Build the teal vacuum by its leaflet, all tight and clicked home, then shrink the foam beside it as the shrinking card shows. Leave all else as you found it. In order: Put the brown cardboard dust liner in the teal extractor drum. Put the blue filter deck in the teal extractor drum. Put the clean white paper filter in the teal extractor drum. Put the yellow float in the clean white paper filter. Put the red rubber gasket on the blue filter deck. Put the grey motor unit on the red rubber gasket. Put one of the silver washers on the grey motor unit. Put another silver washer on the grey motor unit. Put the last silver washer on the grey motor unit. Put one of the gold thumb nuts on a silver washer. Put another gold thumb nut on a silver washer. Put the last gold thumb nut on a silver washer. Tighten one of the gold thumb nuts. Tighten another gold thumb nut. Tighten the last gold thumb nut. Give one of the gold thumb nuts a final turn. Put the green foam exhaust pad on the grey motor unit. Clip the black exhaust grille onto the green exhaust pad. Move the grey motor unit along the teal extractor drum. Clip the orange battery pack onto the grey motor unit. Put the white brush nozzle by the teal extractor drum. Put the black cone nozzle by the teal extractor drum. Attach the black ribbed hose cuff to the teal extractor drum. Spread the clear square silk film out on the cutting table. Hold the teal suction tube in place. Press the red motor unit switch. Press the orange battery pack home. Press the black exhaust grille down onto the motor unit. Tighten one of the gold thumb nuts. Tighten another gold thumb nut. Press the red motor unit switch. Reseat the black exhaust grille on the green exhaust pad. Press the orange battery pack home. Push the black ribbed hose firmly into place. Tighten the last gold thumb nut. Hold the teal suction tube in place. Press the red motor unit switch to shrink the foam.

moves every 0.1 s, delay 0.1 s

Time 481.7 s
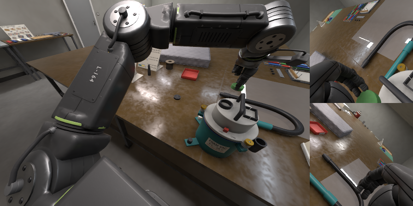C543 R639554285509597524535475590032t512517605i520562605m505561605r492534555l482533550e616535182 L577552331500600500431500428033t512486604i520440605m505439605r492464547l482465543e484512321 E534543

B497494506
hold
hold
hold
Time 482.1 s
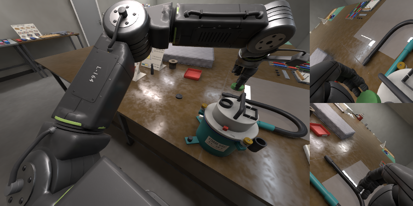C543 R639554285509597524535475590032t512517605i520562605m505561605r492534555l482533550e616535182 L577552331500600500431500428033t512486604i520440605m505439605r492464547l482465543e484512321 E534543

hold
hold
hold
hold
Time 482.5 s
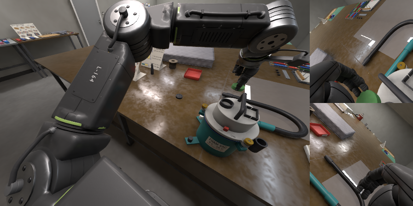C543 R640554284509597524535475590032t512517605i520562605m505561605r492534555l482533550e616535181 L578552330500600500431500428033t512486604i520440605m505439605r492464547l482465543e485512320 E534543

hold
E492500
E468500
E435500
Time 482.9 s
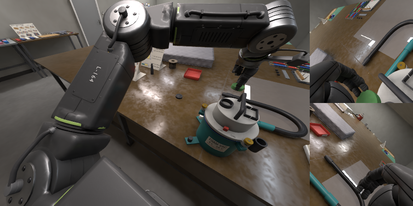C543 R639554287509597524534475591032t512517605i520562605m505561605r492534555l482533550e617535183 L576552332500600500432500426033t512486604i520440605m505439605r492464547l482465543e483512320 E533543

E407500
E395500
E403500
E430500
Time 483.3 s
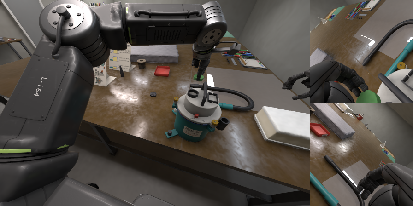C543 R613554328501597525503475597032t512517605i520562605m505561605r492534555l482533550e625535223 L539552351500600500459500409033t512486604i520440605m505439605r492464547l482465543e455512310 E514543

hold
hold
hold
hold
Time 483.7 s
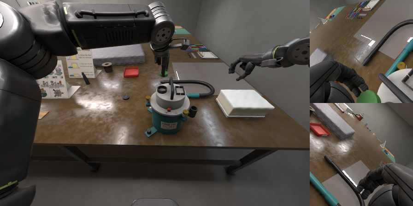C543 R586554352495597525480475595032t512517605i520562605m505561605r492534555l482533550e623535253 L509552357500600500482500402033t512486604i520440605m505439605r492464547l482465543e437512297 E500543

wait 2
L499502498
L497513497
L496527496
L496536496
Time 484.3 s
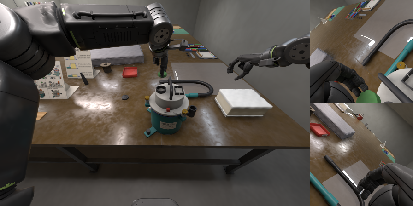C543 R585554353495597525480475595032t512517605i520562605m505561605r492534555l482533550e623535253 L508554357500600500483500402033t512486604i520440605m505439605r492464547l482465543e436512297 E500543

L497537497
L498526498
L499513498
L499504498
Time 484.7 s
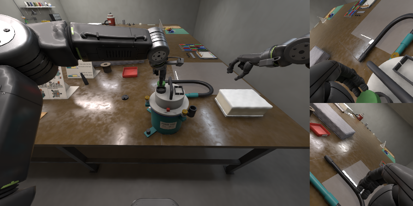C543 R585554353495597525480475595032t512517605i520562605m505561605r492534555l482533550e623535253 L508566356500600500483500402033t512486604i520440605m505439605r492464547l482465543e434516299 E500543

hold
hold
hold
hold
L499502500501501499500
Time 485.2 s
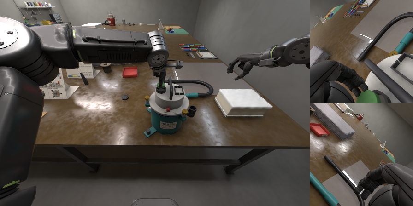C543 R585554353495597525480475595032t512517605i520562605m505561605r492534555l482533550e623535253 L507567356500600500483500402033t512486604i520440605m505439605r492464547l482465543e434517299 E500543

L499505501501501498500e499502501
L499507501501500497500
L499507501
L499507500500500498500
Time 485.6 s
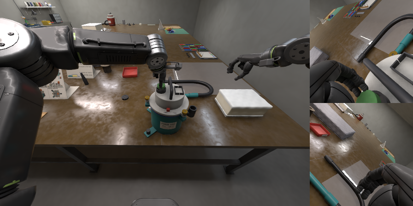C543 R585554353495597525480475595032t512517605i520562605m505561605r492534555l482533550e623535253 L508569357502600501482501402033t512486604i520440605m505439605r492464547l482465543e434517300 E500543

L499506499
L499506499
L498505499
L498504499
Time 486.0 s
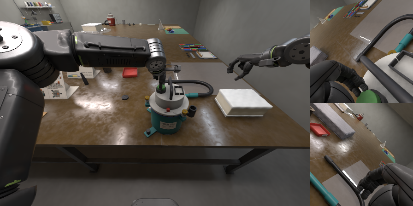C543 R585554353495597525480475595032t512517605i520562605m505561605r492534555l482533550e623535253 L508571357504600501482501402033t512486604i520440605m505439605r492464547l482465543e433518300 E500543

hold
hold
L499500499t500488498i499506499m500506499
Lt500496500i500502500m500502500
Lt500501500i500499500m500499500
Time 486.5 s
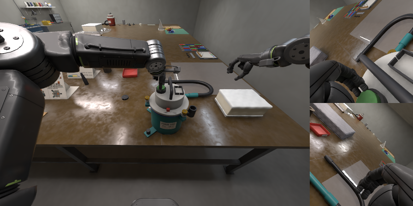C543 R585554353495597525480475595032t512517605i520562605m505561605r492534555l482533550e623535254 L508571357504600501482501402034t512486605i520440605m505440605r492464547l482465543e433519300 E500543

L499499499501501500500t500501500i500499500m500498500
L499494499t500501500i500498500m500497500
L499488499t500502500i500497500m500497500
L499476499t500505500i500493500m500494500r500501501l500500501
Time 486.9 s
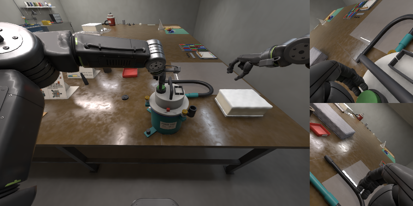C543 R585554353495597525480475595032t512517605i520562605m505561605r492534555l482533550e623535253 L508571357503600501481502402038t512488605i520438606m505437605r492464547l482465543e433519300 E500543

L498468498t500506500i500491500m500492500r500500503l500500502
L498473498t500503500r500501503l501502504
Lr500502506l500501503
Ll501502503
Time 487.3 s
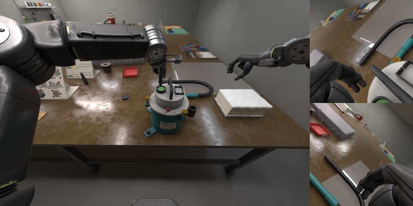C543 R585554353495597525480475595032t512517605i520562605m505561605r492534555l482533550e623535254 L507562357503600502481502402051t512493605i520430606m505429605r492465550l482466546e433516299 E500543

Lm501500500r500500503l501501502
Lr500500502l501501502
hold
L487504502500497500500t500506500i500494500m500494500l500500501e494500498
L464513508500493500500t500511500i500488500m500488500r500500501l500500501e480503497
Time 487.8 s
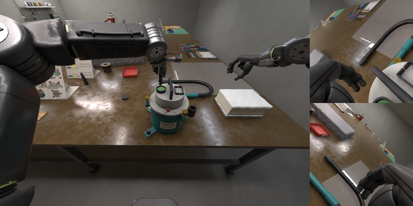C543 R585554353495597525480475595032t512517605i520562605m505561605r492534555l482533550e623535253 L508562357503600501481502402051t512493605i520429606m506429605r492466555l483468549e433516298 E500543

L445524513499490500500e468509496
L436533515499489500500e463515497
L435539516499489500500e464519497
L436542515500489501500e467520497
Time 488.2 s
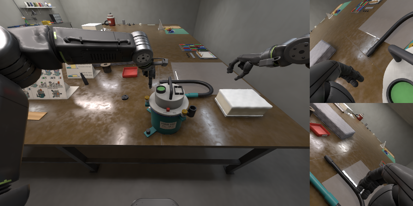C543 R585554353495597525480475595032t512517605i520562605m505561605r492534555l482533550e623535254 L493568361504600501491502400073t512504605i520418606m506418605r492466556l482468550e424518297 E500543

L437543515500488501500e470522497
L438543514500488501500e472522496
L437543515499488501500e474524496
L437543515499489501500e477524496
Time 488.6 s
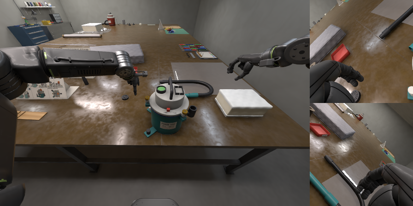C543 R585554353495597525480475595032t512517605i520562605m505561605r492534555l482533550e623535253 L472583367503600501504501400074t512504605i520417606m506417605r492466556l482468550e412525296 E500543

L436543515500489501500e479524496
L437543515500489501500e482525497
L437543515500488501500e485525498
L438543515500488501500e486530498
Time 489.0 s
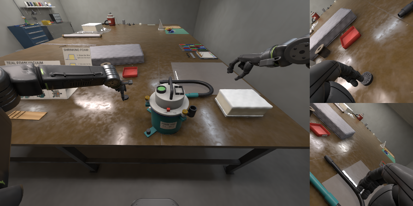C543 R585554353495597525480475595032t512517605i520562605m505561605r492534555l482533550e624535253 L448600373502600500519500402074t512504605i520417606m506417605r492466556l482468550e403535294 E500543

L438543515500489501500e487534498
L438543515500489501500
L437543515500488501500
L437543515500488501500
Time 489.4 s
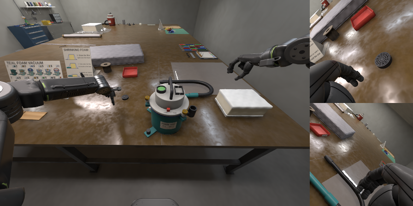C543 R585554353495597525480475595032t512517605i520562605m505561605r492534555l482533550e624535253 L429613378501600500531499405074t512504605i520417606m506417605r492466556l482468550e400544293 E500543

L448535512500490501500
L468521507
hold
hold
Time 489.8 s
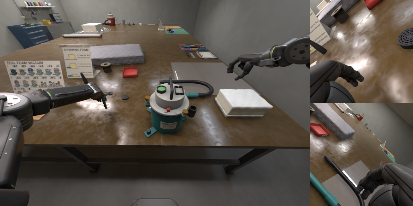C543 R586554353495597525480475595032t512517605i520562605m505561605r492534555l482533550e624535253 L411626383501600499542499409074t512504605i520417606m506417605r492466556l482468550e400553294 E500543

hold
hold
hold
hold
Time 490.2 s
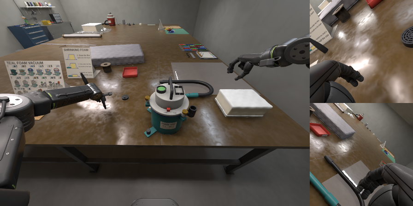C543 R585554353495597525480475595032t512517605i520562605m505561605r492534555l482533550e624535253 L410626383500600499542499409074t512504605i520417606m506417605r492466556l482468550e400553294 E500543

B503498500
B511491500
B523481500
B533473501
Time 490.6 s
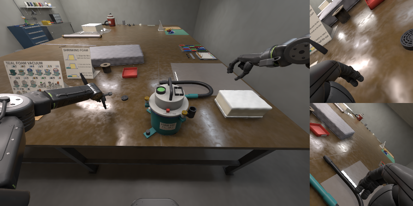C543 R586553353495597525480474594032t512517605i520562605m505561605r492534555l482533550e624535254 L411626384501600500542500409074t512504605i520417606m506417605r492466556l482468550e401553295 E500543

B540468501
B544465500
B544464500
B540468501
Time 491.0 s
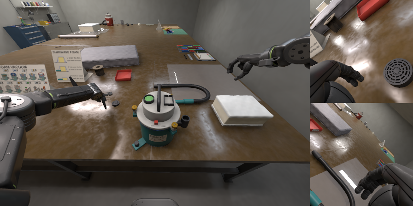C543 R585554353495597524480475595032t512517605i520562605m505561605r492534555l482533550e621535251 L410626383500600499542499409074t512504605i520417606m506417605r492466556l482468550e398553291 E500543

B533474501
B522482500
B510491500
hold
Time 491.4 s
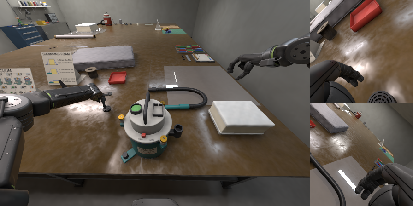C543 R585554352495597524480475595032t512517605i520562605m505561605r492534555l482533550e622535251 L410626382500600499542499409074t512504605i520417606m506417605r492466556l482468550e398553292 E500543

hold
hold
hold
hold
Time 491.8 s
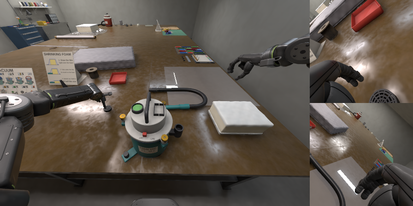C543 R586553353495597525480474595032t512517605i520562605m505561605r492534555l482533550e624535254 L410626383501600500542499409074t512504605i520417606m506417605r492466556l482468550e400553295 E500543

hold
hold
hold
hold
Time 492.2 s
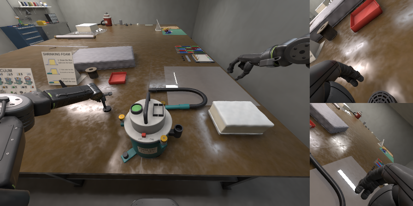C543 R585554353495597525480475595032t512517605i520562605m505561605r492534555l482533550e624535253 L410626383500600499542499409074t512504605i520417606m506417605r492466556l482468550e400553294 E500543

hold
hold
hold
L500510500
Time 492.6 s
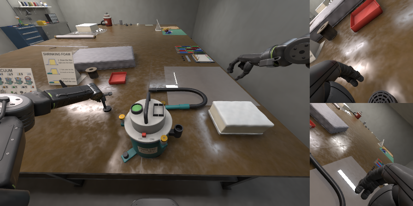C543 R585554353495597525480475595032t512517605i520562605m505561605r492534555l482533550e624535253 L410626383500600499542499409074t512504605i520417606m506417605r492466556l482468550e400553294 E500543

L500521501
L500525501
L500523500
L500519499501500501500
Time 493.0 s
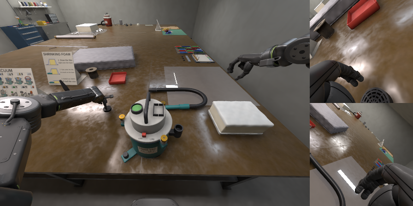C543 R585554353495597525480475595032t512517605i520562605m505561605r492534555l482533550e624535253 L410633384500600499542499409074t512504605i520417606m506417605r492466556l482468550e402557296 E500543

L500517498
L500511499
hold
hold
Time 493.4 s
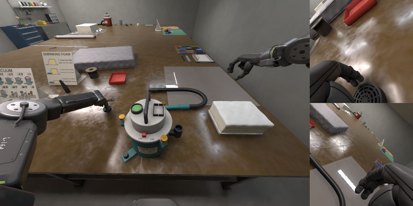C543 R585554353495597525480475595032t512517605i520562605m505561605r492534555l482533550e624535253 L410638384500600500542500409074t512504605i520417606m506417605r492466556l482468550e403560296 E500543

L500500499
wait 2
Lt500496500i500504500m500505500
hold
Li500504500m500505500
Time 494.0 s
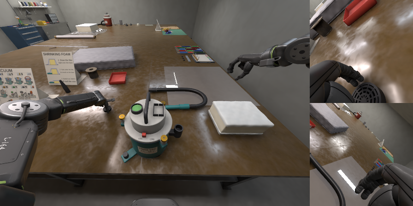C543 R585554353495597525480475595032t512517605i520562605m505561605r492534555l482533550e624535253 L411638384500600500542500409072t512503605i520418606m506418605r492466556l482468550e404560296 E500543

Lt500497500i500504500m500505500
Lt500496500i500504500m500505500
Li500504500m500505500
Lt500497500i500504500m500505500
